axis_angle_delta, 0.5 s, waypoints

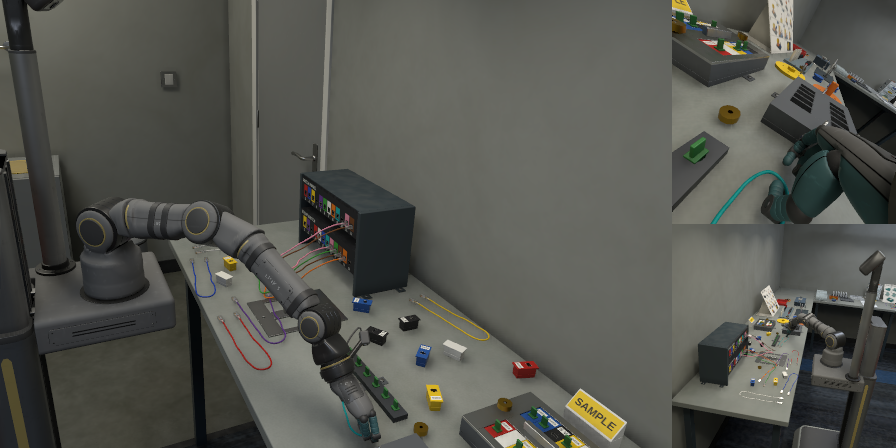R 422 -555 7, 26 -2 -97, -8 -100 0, 12, tips 14 22 91, 15 57 92, 6 37 62. Base. Camera -6 -1192 706, 44 82 -36, 89 -45 5

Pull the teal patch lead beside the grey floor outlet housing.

position: 0.2 0.0 -1.0; rotation: -0.72 -0.66 -0.21 0.2; gripper: 0.9; thumb: 0.0 0.4 0.0; index: 0.0 -0.5 0.0; middle: 0.0 0.0 0.0
base: 0.0 0.0 0.0
